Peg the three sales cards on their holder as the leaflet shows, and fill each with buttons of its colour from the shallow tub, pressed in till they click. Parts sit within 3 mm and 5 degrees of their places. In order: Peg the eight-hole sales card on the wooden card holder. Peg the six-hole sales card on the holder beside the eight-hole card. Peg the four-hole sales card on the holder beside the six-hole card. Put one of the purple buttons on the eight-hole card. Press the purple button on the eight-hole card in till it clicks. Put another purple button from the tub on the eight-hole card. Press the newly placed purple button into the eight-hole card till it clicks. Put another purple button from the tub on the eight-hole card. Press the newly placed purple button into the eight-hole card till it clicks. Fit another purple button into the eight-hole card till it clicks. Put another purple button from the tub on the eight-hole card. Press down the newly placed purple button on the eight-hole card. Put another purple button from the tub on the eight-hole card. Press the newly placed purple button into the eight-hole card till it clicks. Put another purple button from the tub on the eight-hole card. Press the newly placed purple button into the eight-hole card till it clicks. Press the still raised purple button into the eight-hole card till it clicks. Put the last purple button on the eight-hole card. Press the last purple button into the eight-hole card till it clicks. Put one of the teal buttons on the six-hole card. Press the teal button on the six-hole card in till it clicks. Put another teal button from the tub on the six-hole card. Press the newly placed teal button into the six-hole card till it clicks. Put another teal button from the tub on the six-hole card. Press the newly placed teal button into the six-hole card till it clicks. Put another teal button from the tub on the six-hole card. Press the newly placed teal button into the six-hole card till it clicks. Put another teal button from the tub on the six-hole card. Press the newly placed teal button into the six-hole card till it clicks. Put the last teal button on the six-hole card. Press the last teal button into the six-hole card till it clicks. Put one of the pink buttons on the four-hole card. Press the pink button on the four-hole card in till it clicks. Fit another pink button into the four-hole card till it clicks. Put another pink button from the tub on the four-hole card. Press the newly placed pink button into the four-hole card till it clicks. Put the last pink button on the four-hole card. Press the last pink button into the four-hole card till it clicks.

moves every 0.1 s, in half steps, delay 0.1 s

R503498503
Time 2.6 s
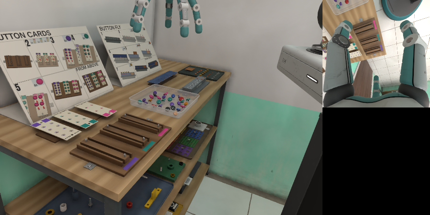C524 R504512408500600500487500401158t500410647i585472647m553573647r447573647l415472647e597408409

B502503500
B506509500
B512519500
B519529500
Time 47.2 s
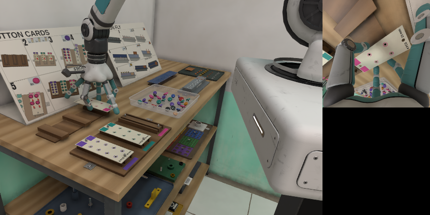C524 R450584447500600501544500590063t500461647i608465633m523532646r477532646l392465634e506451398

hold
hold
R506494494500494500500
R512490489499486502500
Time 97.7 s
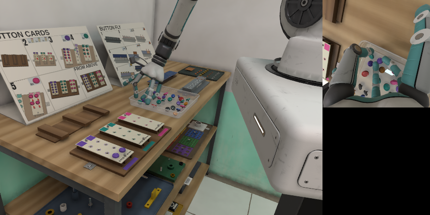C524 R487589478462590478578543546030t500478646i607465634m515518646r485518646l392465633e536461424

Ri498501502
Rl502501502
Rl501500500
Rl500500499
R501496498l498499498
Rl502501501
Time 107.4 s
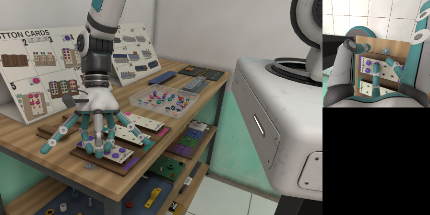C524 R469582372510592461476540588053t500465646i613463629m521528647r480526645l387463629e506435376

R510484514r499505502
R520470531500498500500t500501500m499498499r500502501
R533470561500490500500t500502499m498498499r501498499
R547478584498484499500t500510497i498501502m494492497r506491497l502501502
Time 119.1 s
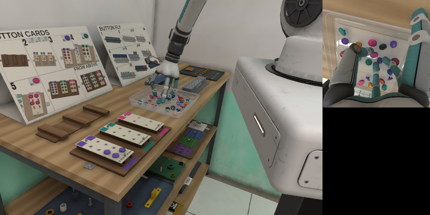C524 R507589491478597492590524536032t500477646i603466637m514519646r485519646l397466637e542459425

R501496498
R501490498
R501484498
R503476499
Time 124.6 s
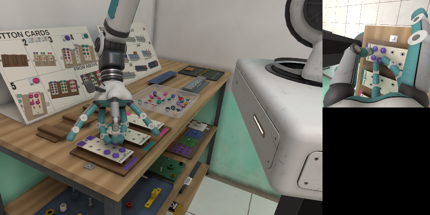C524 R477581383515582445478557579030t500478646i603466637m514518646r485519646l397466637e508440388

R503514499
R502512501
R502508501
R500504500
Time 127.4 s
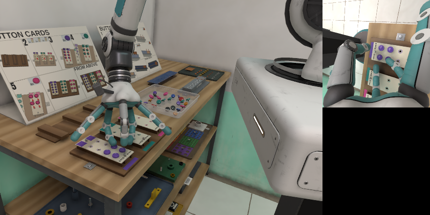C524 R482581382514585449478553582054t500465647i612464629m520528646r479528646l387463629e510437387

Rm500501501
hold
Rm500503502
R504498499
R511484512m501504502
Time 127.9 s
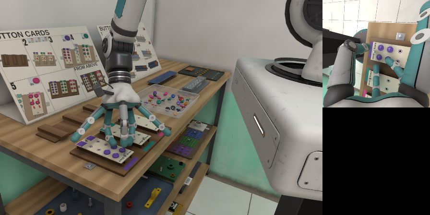C524 R482582382513585449478553582053t500465647i612464629m520526645r479528646l387463629e510437387

R518472529502500501500t500502500m499502501r501499500
R530470558504502501500t500503499m499498499
R542478580506502502500t500510497i497501503m494492497r505494498l503501503
R547488592506502500500t500502500i501500500m499498500r501499500l500500499
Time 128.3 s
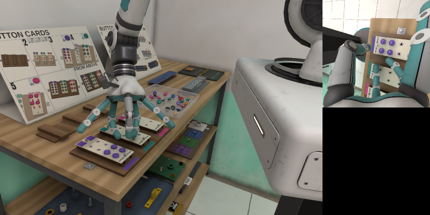C524 R487577391512586450478551583051t500467646i612464629m520528647r480527646l387463629e517434391

R548494595506502500500t500505498i499500501m497496498r503496498l501500501
R548498595506502500500t500496501i501500499m502502501r499501501l498500498
R548500595506500500500t500497501r499501501
R546500594508500502500i502499498
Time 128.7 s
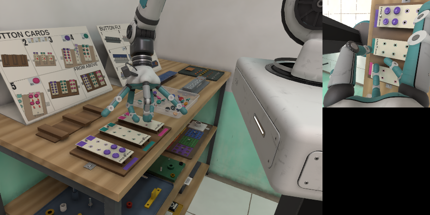C524 R495576409511588453479548585043t500471645i611464631m517524645r482524645l388463630e523434397

R547500592508502502500
R549498593508502500500
R549498593508502500500
R547500592506502500500
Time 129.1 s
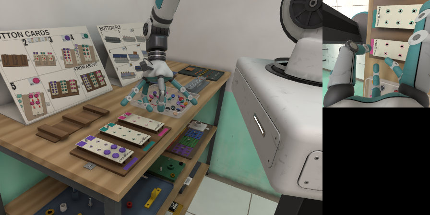C524 R505576429509590457479544587048t500468647i613463629m519526646r481526646l387464629e530437405

R547500592506502500500
R547500592508500500500
R547500592508500500500
R547502590508502500500
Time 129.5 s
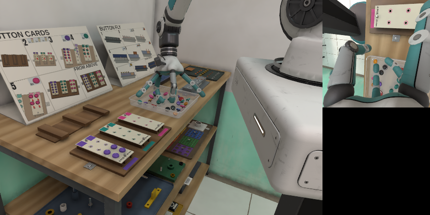C524 R515576449508592461480540590048t500468647i613463629m519526646r481526646l387464629e536442412

R545506590508502502500
R541514578506502502500
R533522561504502499500
R520524538504500499500
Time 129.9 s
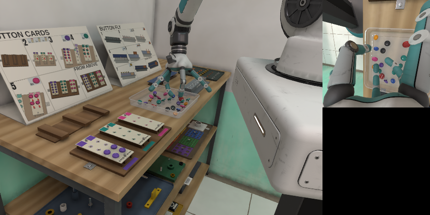C524 R524578469507593465481536591048t500468647i613463629m519526646r481526646l387464629e542450420

R509524518
R503514503
hold
R501498498
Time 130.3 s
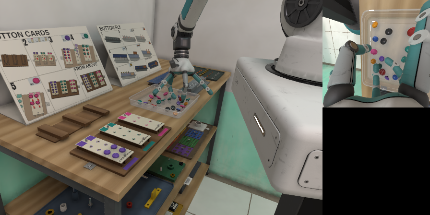C524 R527583474507594466481535592048t500468647i613463629m519526646r481526646l387464629e543455423

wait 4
R501498496
hold
hold
hold
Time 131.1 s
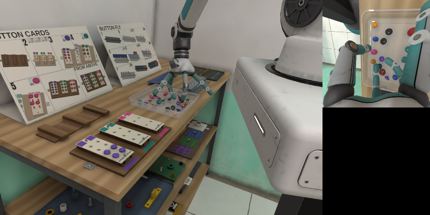C524 R527583474507594466481534592048t500468647i613463629m519526646r481526646l387464629e543455423

R502504480512510502500
R502510465522516505500
R503512470518512503500
R502516486
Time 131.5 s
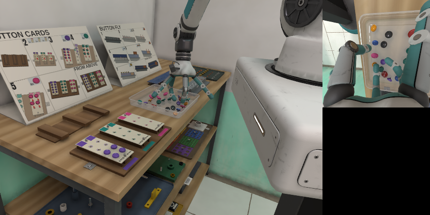C524 R527585470503597475487525596048t500468647i613463629m519526646r481526646l387464629e544450420

R501518498
R499516502
R501506504
R500500506
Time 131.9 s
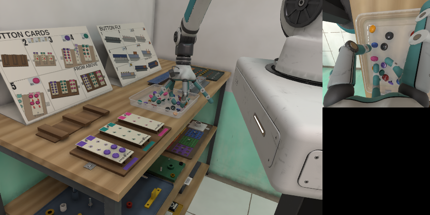C524 R527589470503597476488524596048t500468647i613463629m519526646r481526646l387464629e544450421

R501498511
R500500513t500502500m499499500r501499500
R500500508t500501500l501500501
R498500506t500503499i498501502m499498499r502498499l504501503
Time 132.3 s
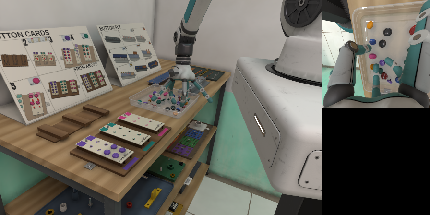C524 R527589473503597476488524596047t500469647i613463629m518525646r482525646l387464629e544452422

R499500504t500502500i499500500m499498500r501498500l500499500
R501502504t500506500m497496500r503496500
R501502503t500508501i501500499m495494501r505494501
R501500503t500510500m494492500r506492500
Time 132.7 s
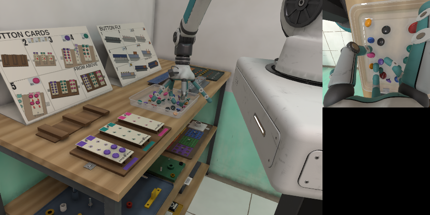C524 R526589474503597476488524596040t500472646i611463630m517523646r483522646l387463629e544453422

R500500500t500502499m499499499r501499499l501501501
Ri496501504m499500499r501500499l503501503
Rt500500499i494502505m498500499r502500499l504502504
Rt500504499i494502505m496497499r504497499l505502504
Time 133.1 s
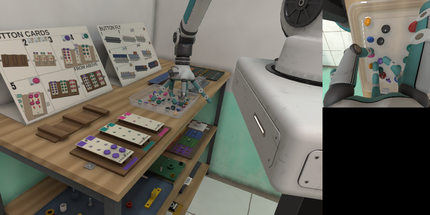C524 R526590474503597476488524596032t500477646i612464630m515519646r485519646l388464630e544454423

Rl503501503
Rt500503500i497501503
Ri497501502l503501502
Ri497501502l501500501
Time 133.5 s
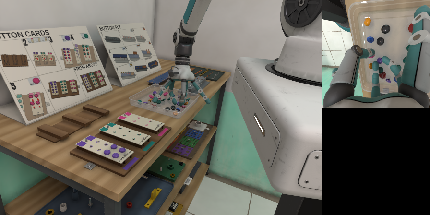C524 R526590474503597476488524596026t500481645i606465635m514517646r485517646l391465633e544454423

Ri499500500
Ri499500500l502500501
Rl501500500
Ri500500501l500500499
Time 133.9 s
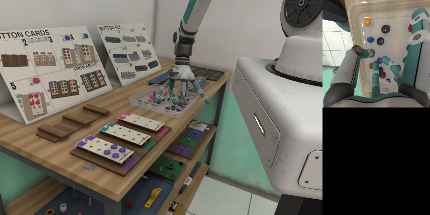C524 R526590474503597476488524596026t500481645i603466636m514517646r485517646l394465635e544454423

Rl502501501
R501496498l502501502
Ri501500499
R501492498i503499497
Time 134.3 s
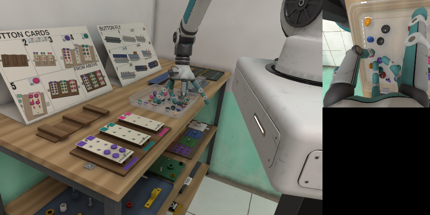C524 R526589474503597476488524596025t500481645i604466637m513517646r486516646l396466636e544454422

R501488498
R501476498i504499497
R501470498
R503478499
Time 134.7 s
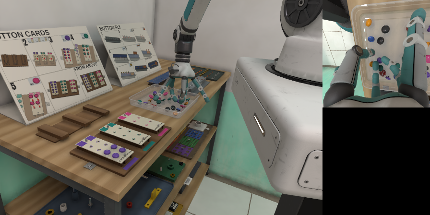C524 R526586474503597476488524596025t500481645i604466637m513516646r486516646l396466637e544452422

hold
R501498498
hold
hold
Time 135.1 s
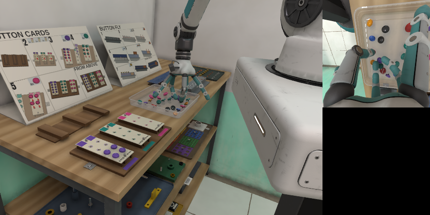C524 R526585474503597476488524596025t500481645i607465634m513516646r486516646l396466637e544450421

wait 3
R501510498
R501522498
R501524498
R501514498
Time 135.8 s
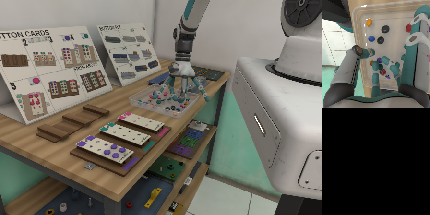C524 R526587474503597476488524596025t500481645i607465634m513516646r486516646l396466637e544452422

R503506499
R503504499t500497501i504499496m499501501r501501501l491497492
hold
Rt500496501m500503501r501503501
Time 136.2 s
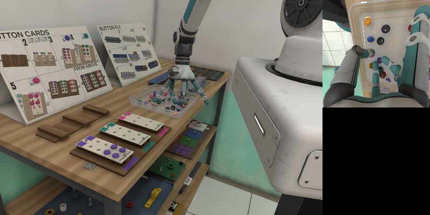C524 R526589474503597476488524596025t500481646i608465634m513516646r486516646l395466636e544454423

Ri502499498m500503501r501504501
Rt500498500m500504501r500505501
R499498496t500497500m501504500r499504500
Rt500499500m501501500
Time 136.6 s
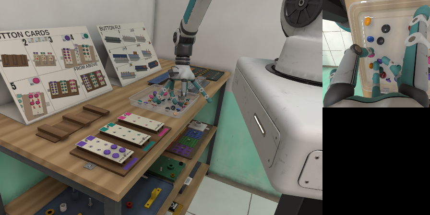C524 R527590474503597476488524596030t500477647i607465634m513519647r487518647l388463629e544454423

R502498494t500496500m502502500r497505500
R502498494t500498500m501500500r498504500
R502496494t500495500m503503500r496506500
R500496492t500499500m501501500r498503500
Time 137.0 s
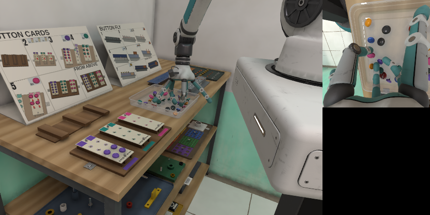C524 R527590474503597476488524596037t500474646i607465635m515521647r484522647l388463629e544453422

R502496492t500496500m503504500r498502500
R502494494t500496500m503504500r498501500
R501494496
hold
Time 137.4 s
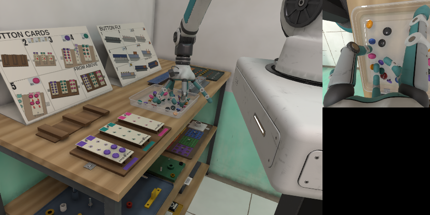C524 R527589473503597476488524596045t500470647i607465635m517524647r482526647l388463629e544452422

hold
Ri504499497
hold
R501492498
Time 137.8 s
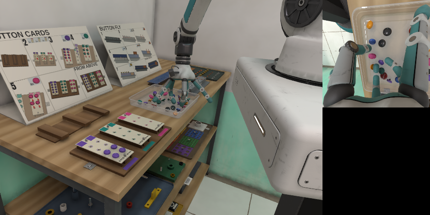C524 R527589472503597476488524596049t500468647i609465633m519526647r481526647l388463629e544452422

R501486498i504499496
R501476503i503499497
R501472504
R501480504
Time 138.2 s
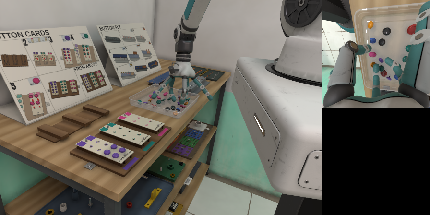C524 R527585473503597476488524596049t500468647i612464630m519526647r481526647l388463629e544451421

R500492500
hold
hold
R503492499498494499500
R503488499498486499500
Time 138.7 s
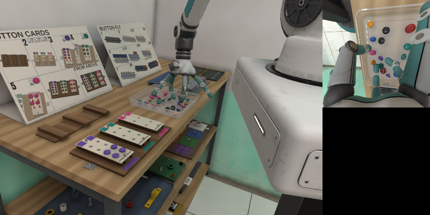C524 R526584473503597476488524596049t500468647i613464629m519526647r481526647l388463629e544450420

R503486499498476499500
R504488499496468499500
R504490501494464498500
R504492501494464498500
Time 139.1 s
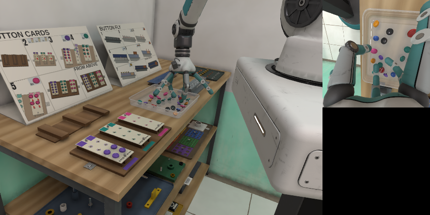C524 R527582474507597475473526593049t500468647i613464629m519526647r481526647l388463629e543449420

R504490501496466499500
R504490501496466499500
R504490501497464497500
R502492501497464497500
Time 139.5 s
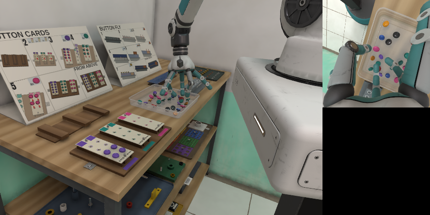C524 R528580474515595474450530581049t500468647i613464629m519526647r481526647l388463629e541450420

R501492503497466497500
R501494503497466495500
R502496501497464495500
R500498500497464495500
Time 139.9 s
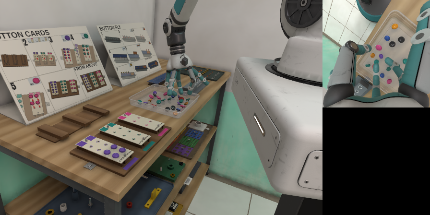C524 R529579475524594477432533565049t500468647i613464629m519526647r481526647l388463629e539450419

R501500503497466495500
R501502503497466497500
R499504502497466497500
R499504502499464496500
